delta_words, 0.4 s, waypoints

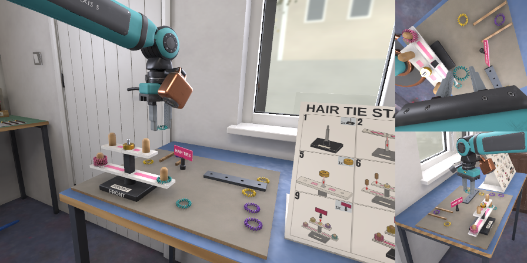R -105 124 591, 0 100 1, 69 0 73, 37. Camera 1059, 1 23 97, 100 -3 0

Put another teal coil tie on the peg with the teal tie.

R right 24 up 4 near 102 ccw 2 close 5
